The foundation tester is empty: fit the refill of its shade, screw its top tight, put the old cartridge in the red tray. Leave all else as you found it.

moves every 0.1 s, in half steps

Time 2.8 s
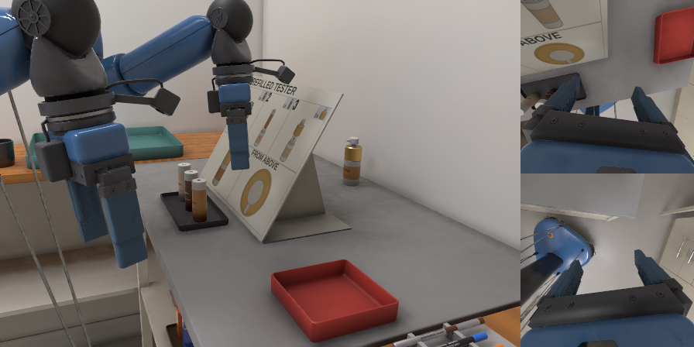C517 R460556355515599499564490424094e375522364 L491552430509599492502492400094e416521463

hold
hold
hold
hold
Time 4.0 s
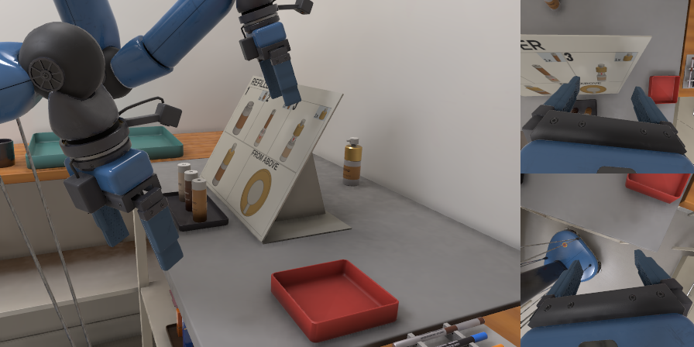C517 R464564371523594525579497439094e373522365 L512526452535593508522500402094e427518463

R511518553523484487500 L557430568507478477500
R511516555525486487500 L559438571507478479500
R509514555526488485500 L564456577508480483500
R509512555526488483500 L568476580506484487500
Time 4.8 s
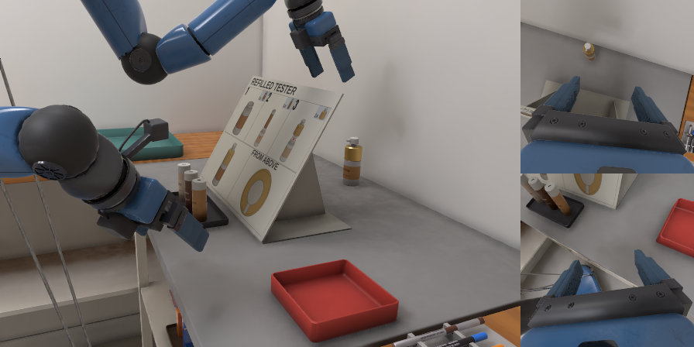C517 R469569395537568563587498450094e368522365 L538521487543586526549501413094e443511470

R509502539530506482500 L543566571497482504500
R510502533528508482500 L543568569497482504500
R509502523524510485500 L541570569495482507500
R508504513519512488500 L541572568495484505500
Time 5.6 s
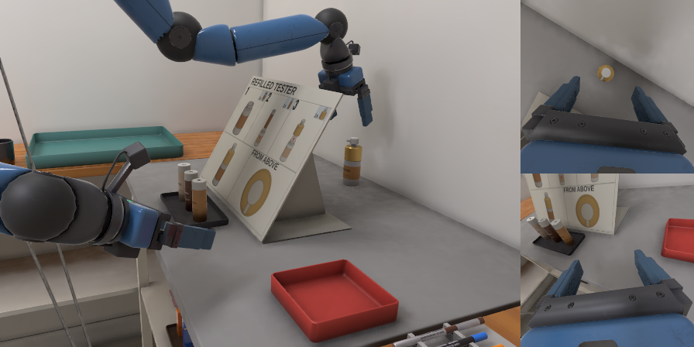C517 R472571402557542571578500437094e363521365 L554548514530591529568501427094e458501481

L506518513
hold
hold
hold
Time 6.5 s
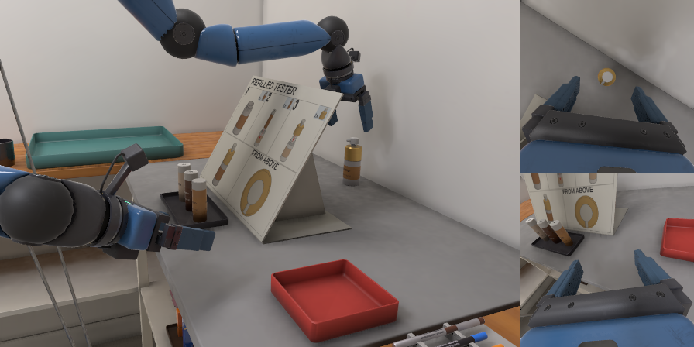C517 R472571401558541571577500437094e362521365 L556552516530591528568500427094e460499483

L516548514500502500500
L518548516500502500484
L516546516500502500500
L512536513500502498500
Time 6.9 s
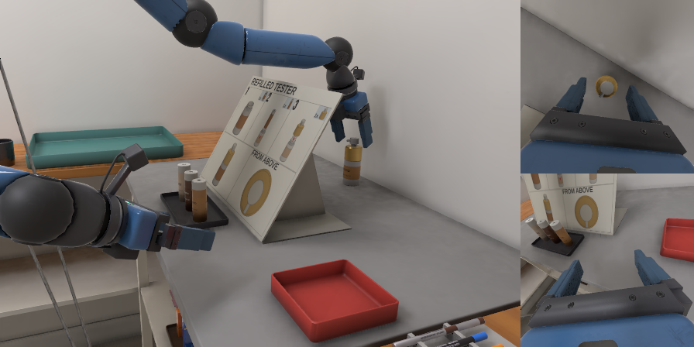C517 R472571401558541570577500437094e362521365 L559563520530591528567500426072e465493485

L507526507
L505516505
L502508504
L502504502500500500460
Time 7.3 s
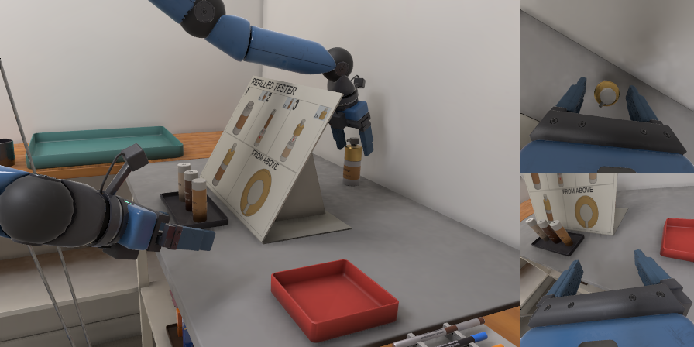C517 R472571401558541570577500437094e362521365 L561567521531591527567500426072e469488487

L500502500500496500460
L500500500500494500460
hold
hold
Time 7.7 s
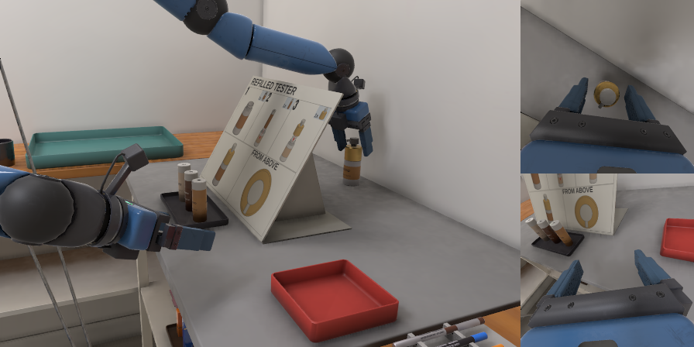C517 R472571401558541570577500437094e362521365 L561568521530591528569500427060e470487487

L500498500500500500460
L500498500500500500460
L500498500500500500490
L500498500500500500490
L498498500500500500490
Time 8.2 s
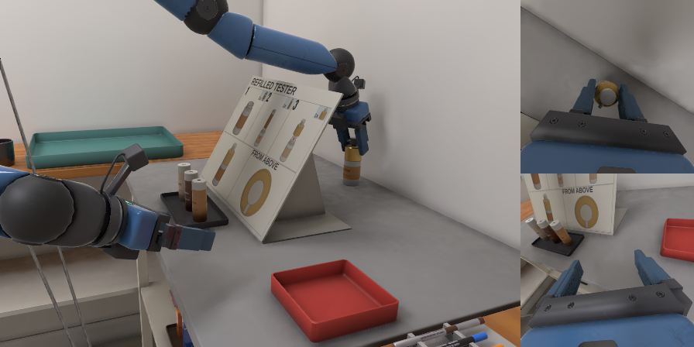C517 R472571402558541570577500437094e362521365 L561568521530591528569500427042e470487487

hold
hold
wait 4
L500496498
hold
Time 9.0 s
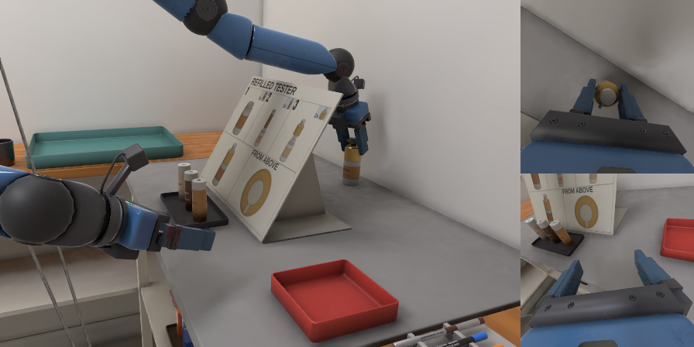C517 R472571402558541570577500437094e362521365 L560568521530591528569500427042e469488487

L500498498
hold
hold
L503474496
L508450487500498498500
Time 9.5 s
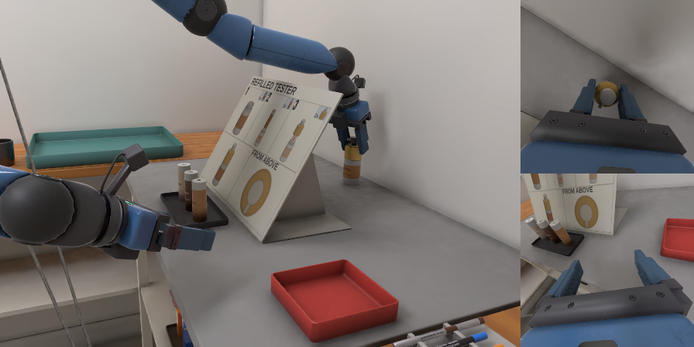C517 R472571402558541570577500437094e362521365 L561566521530591528569500427042e469489486

L513438462499500494500
L518438437499502494500
L520444417498506496500
L521454407498512496500
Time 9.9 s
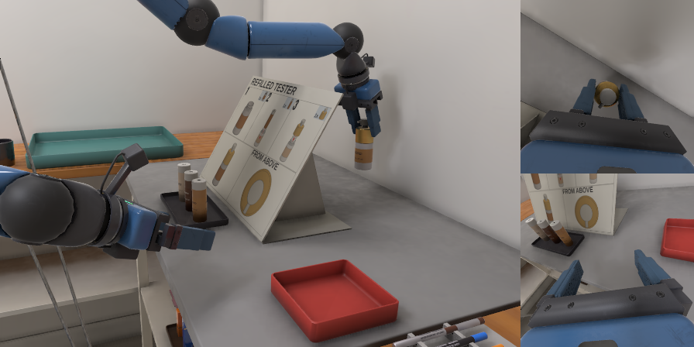C517 R472571402558541570577500437094e362521365 L565553508534590526567496426042e466493480

L516464401498516496500
L514468400496518497500
L512470398495518495500
L510472398497518494500
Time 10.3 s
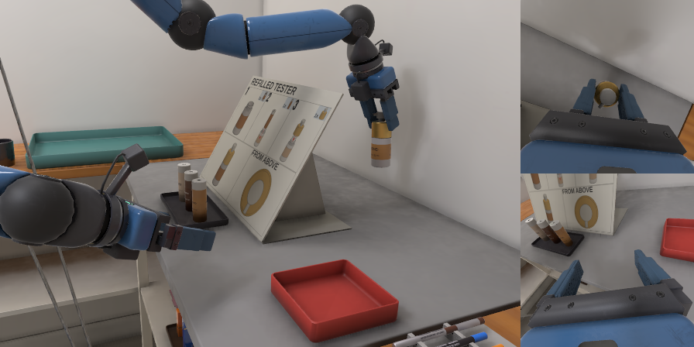C517 R472571402558541570577500437094e362521365 L568546486540590519557492418042e465495472

L507472396498520496500
L505472395498520496500
L501474395497520494500
L497476396497520492500
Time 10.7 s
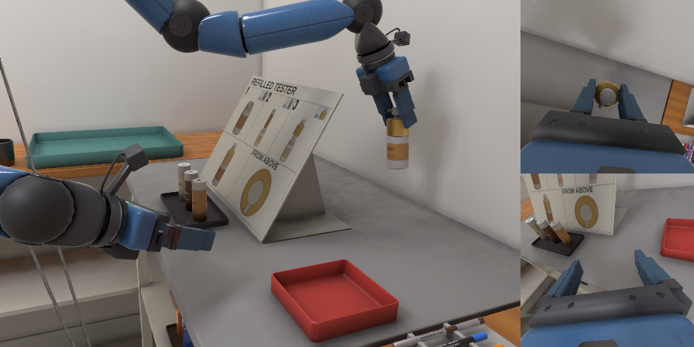C517 R472571401558541570577500437094e362521365 L570540463545588512544489411042e464496464

L491476396497522492500
L485478397497522494500
L475484398497520494500
L465488399497520492500
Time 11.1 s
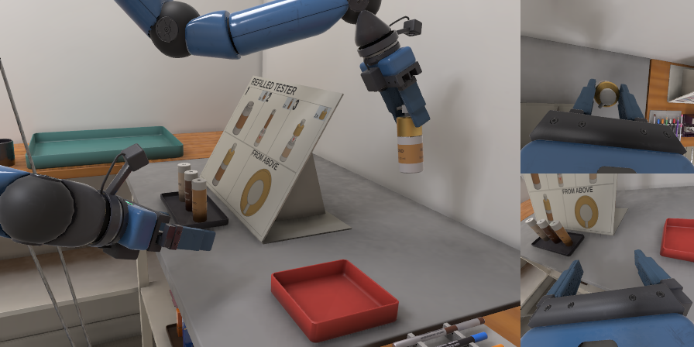C517 R472571402558541570577500437094e362521365 L567536440551586502528486405042e460498456

L450494409497520492500
L436502419497520494500
L420510437500520496500
L410514453502518498500
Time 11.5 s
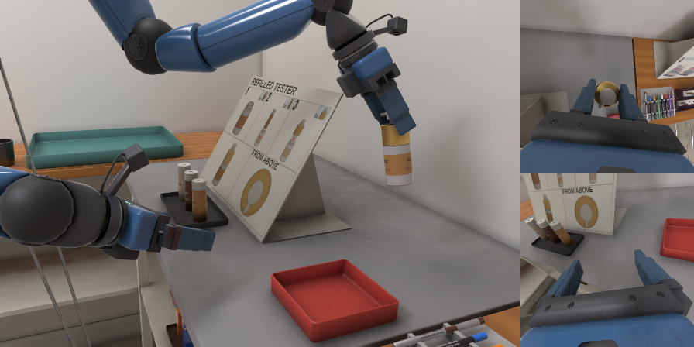C517 R472571401558541571577500437094e362521365 L553536422554584493513484402042e448506452

L403518466504516500500
L400520474504516500500
L399524480504518501500
L399524484506518501500
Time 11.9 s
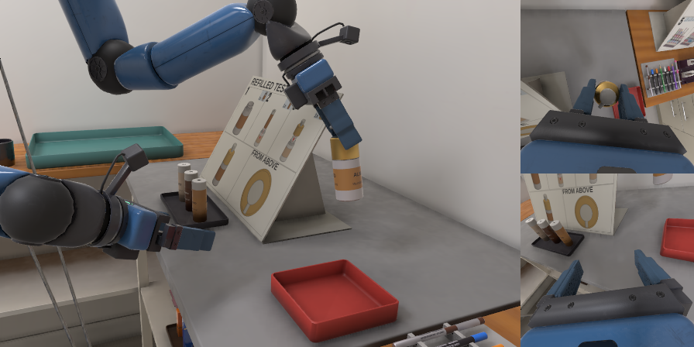C517 R472571401558541571577500437094e362521365 L531541415554584489500487401042e431515455

L400526488506518501500
L398528490506518503500
L398530492507518505500
L401534494509520505500
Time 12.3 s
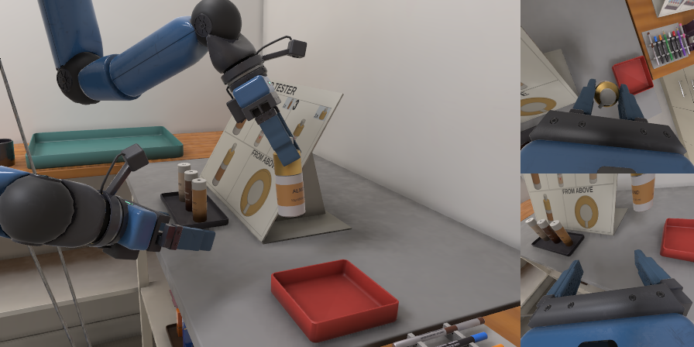C517 R472571401558541571577500437094e362521365 L509547412550585486486492401042e415521461

L403542494509522507500
L407550495509520509500
L419558500511518509500
L436564504509514509500
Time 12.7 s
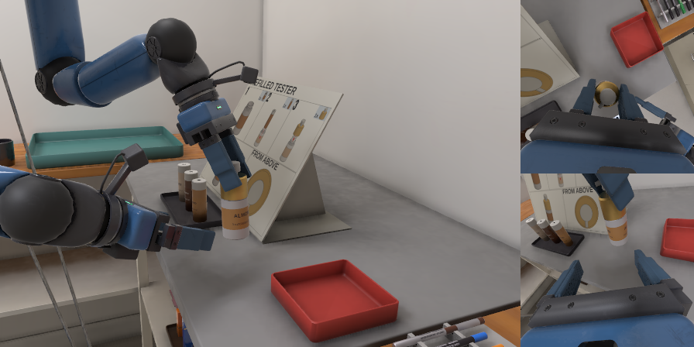C517 R472571401558541571577500437094e362521365 L489557411543589486472498404042e402522468

L462556503507508507500
L484542502505504505500
L494524501
L498512500500500500528
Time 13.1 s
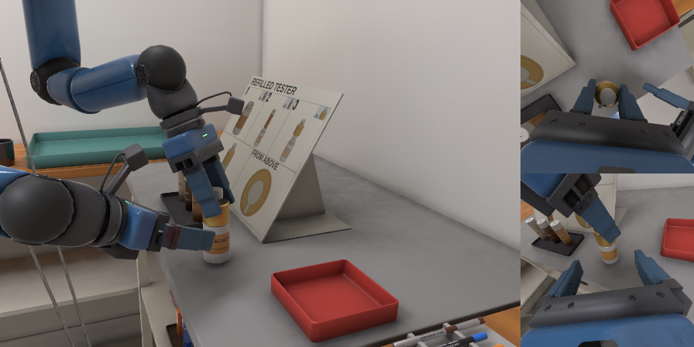C517 R472571401558541570577500437094e362521365 L484567412539591487468500405042e399522470

L500504500
L500502500
hold
hold
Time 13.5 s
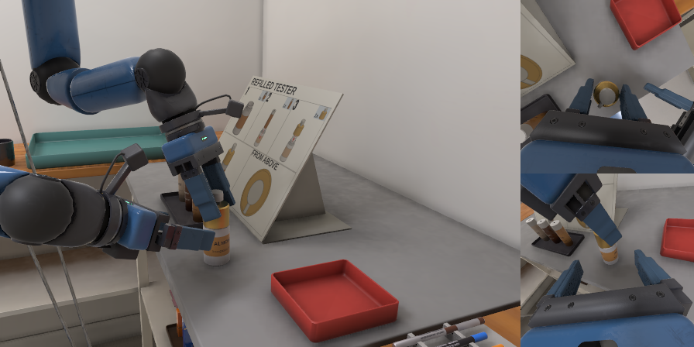C517 R472571402558541571577500437094e362521365 L484568412539591487468500405056e399522470

hold
hold
hold
hold
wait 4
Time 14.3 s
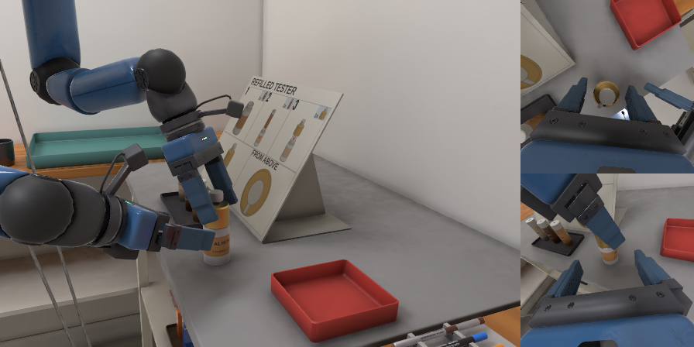C517 R472571401558541571577500437094e362521365 L484568412539591487468500405070e399522470

R500500500500504500500 L498476500
R498498502500508500500 L498454502500500500506
R494498503500508500500 L491450507498502498500
R494498503500510498500 L482456514497504494518
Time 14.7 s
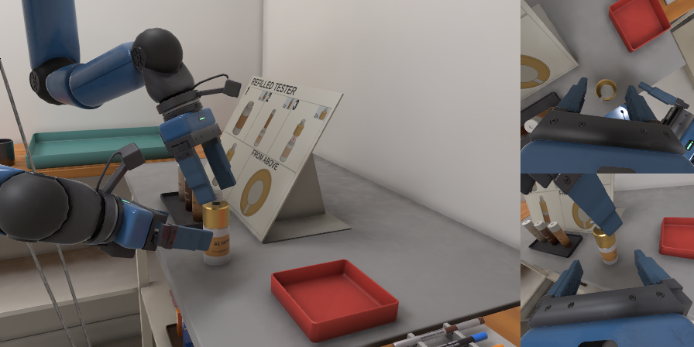C517 R471571402561541567574500433094e360520365 L482559413540590485467500406070e399522471

R496498500500510498500 L469466524497504488500
R496498500500508500500 L461474529494506485522
R498498500500506500500 L465480527494506487500
R498498502500504500500 L476484519497504490500
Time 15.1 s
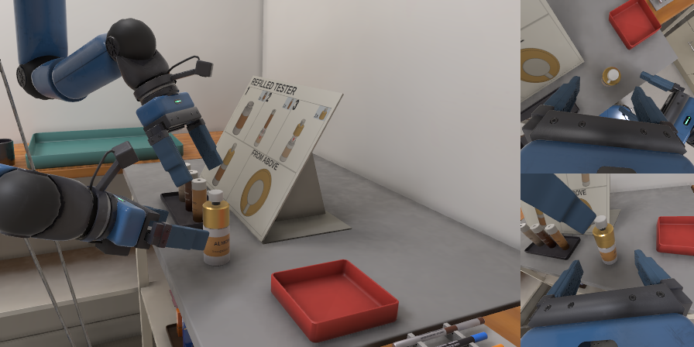C517 R470571402565541564570500428094e357520364 L475554418548585481463500407094e388521480

L489492509
hold
hold
hold
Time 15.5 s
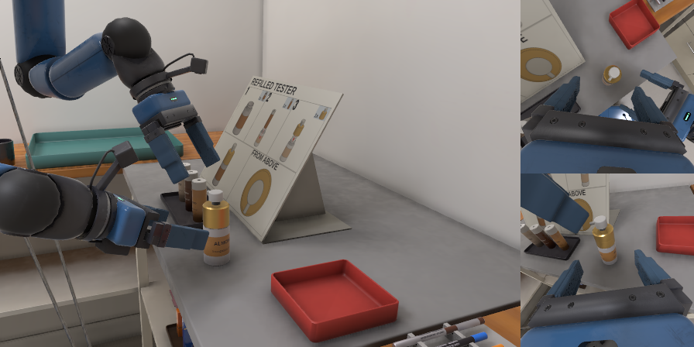C517 R471571402566541563570500428094e357520364 L474553419549585480463500407094e386520482

R509512509503500496495 L503504496503500510497
R521526522509500491488 L509512493508500519492
R530534529511500489500 L515518488511498527500
R534536530511500489479 L518522486512498531488
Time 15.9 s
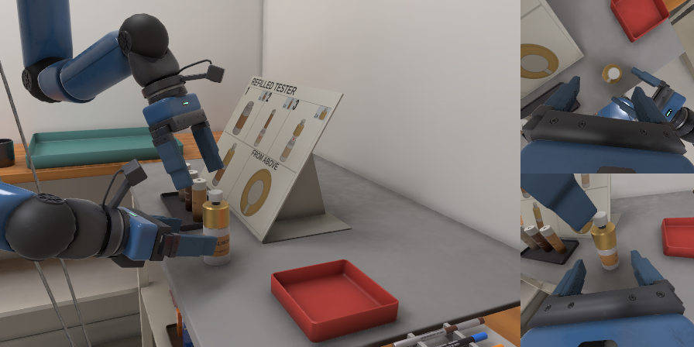C517 R475577407568532566570500428075e363521363 L476556417536592486464500407094e393522475

R536532532511498491500 L520522483512498533500
R534522532509496491494 L518520486514498534483
R529512527507496493500 L515516488514498534500
R521508522505496495500 L513518488512498531471
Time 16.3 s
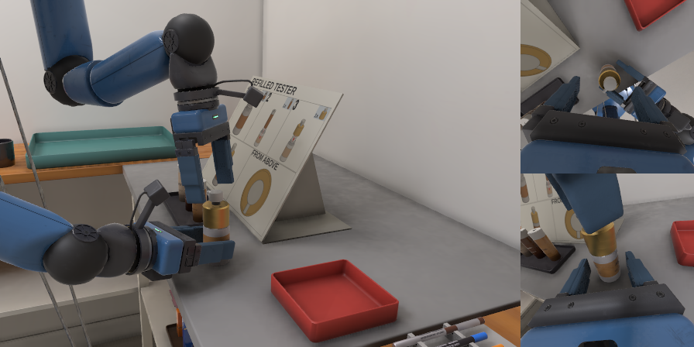C517 R483581413568524569571500430064e376522364 L481561414511599496465500406088e409522463

R512504515 L511530489509500525500
R507502507500500498460 L507540493506500517475
R502500502500504500460 L504542498
R500500500500506500460 L502538498500500502500
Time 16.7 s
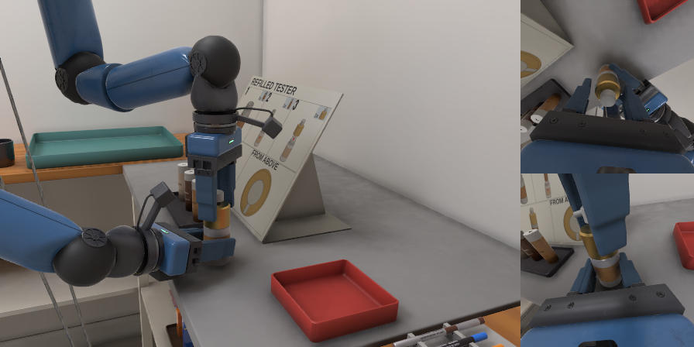C517 R484582415569523569570500429042e379522364 L482569413500600500465500406056e417520458

R498500500500504500490 L498522500
R498500500500502500490
R498500500500500500490
hold
hold
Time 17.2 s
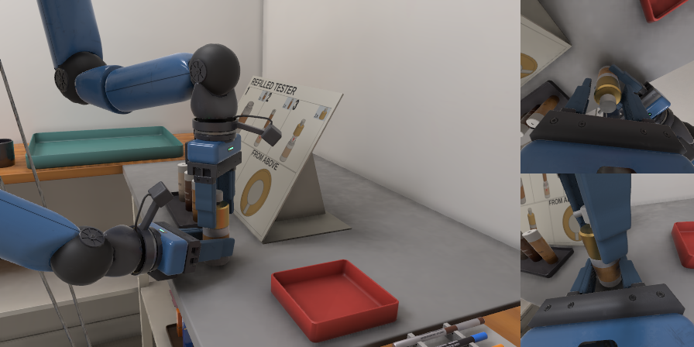C517 R484582415570522568569500428042e378522364 L482571413500600500465500406056e416520458

hold
hold
L500500498500496500460
L500500498500492500460
L500498500500492500460
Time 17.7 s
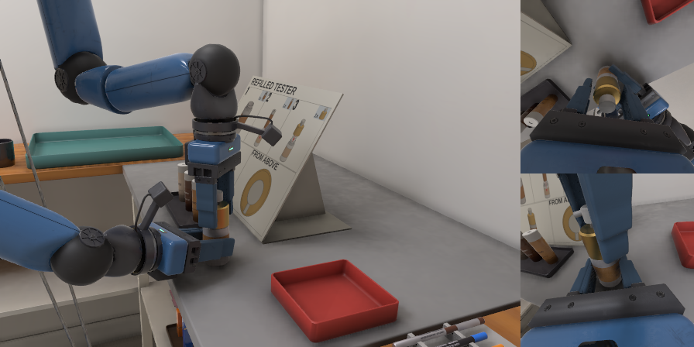C517 R484582415570522568569500428042e378522364 L482571413500600500469500405047e416520458

L500498500500492500460
L500500500500492500460
L500500500500484500490
L500500500500450500490
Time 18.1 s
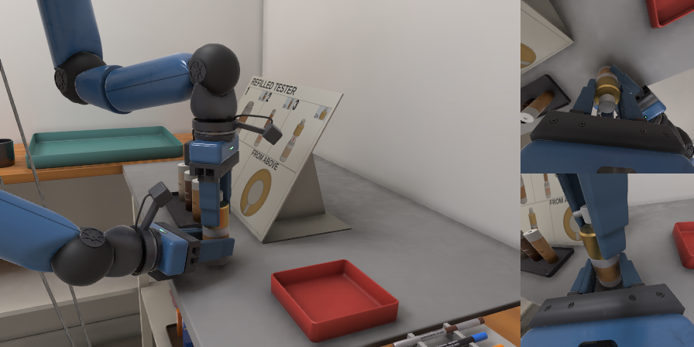C517 R484582415570522568570500429042e379522364 L482571413500600500480500402042e416520458

L500500500500412500490
L500500500500396500500
L500500500500392500500
L500500498500392500500
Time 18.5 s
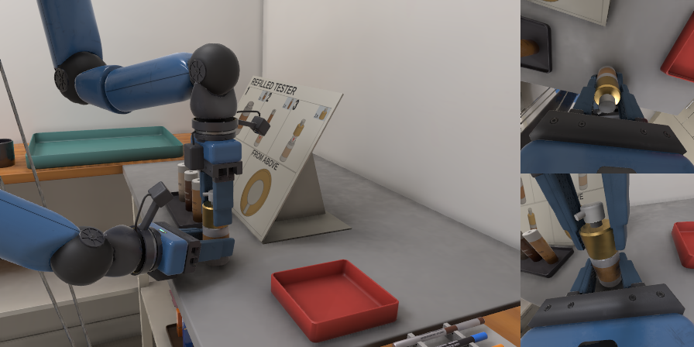C517 R484582415570522568569500428042e378522364 L482571413500600500555500416042e416520458

L500500498500394500500
L500500498500394500500
L500500498498392500500
L500500498498392500500
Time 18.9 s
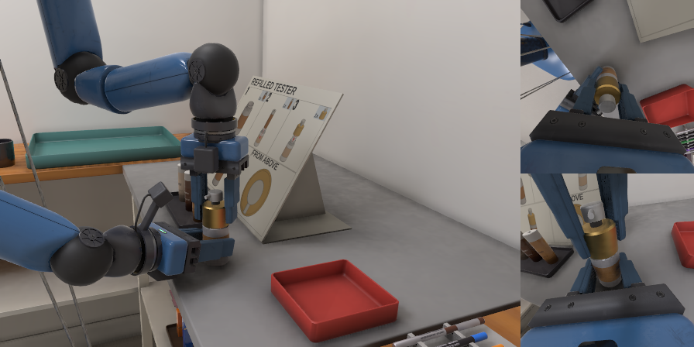C517 R484582415570522568569500428042e378522364 L482571413500600500598500482042e416520458

L502500498498394500500
L502500498500394500500
L502500498500394500500
L502500498498394500500
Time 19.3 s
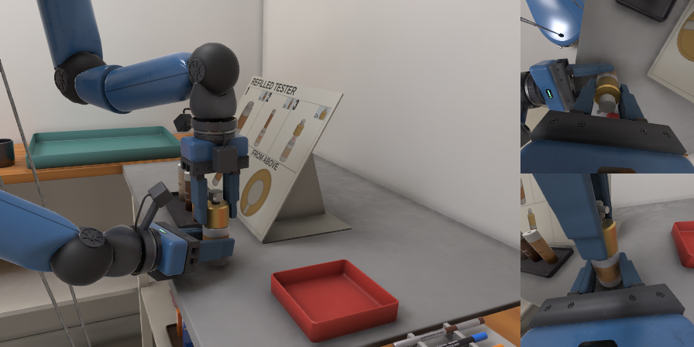C517 R484582415570522568569500428042e378522364 L482571413500600501581500559042e417520458

L502500500498394500500
R500500502500500500500 L502500500498392498500
L502500500500392498500
L502500498500394500500
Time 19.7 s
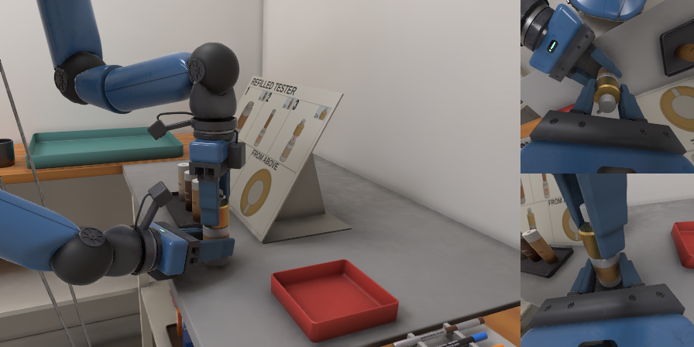C517 R484582415570523567569500428042e378522364 L481571413500600501512499599042e416520458

L502500500500394500500
L502500500500394498500
L502500500500392498500
L502500500500392498500
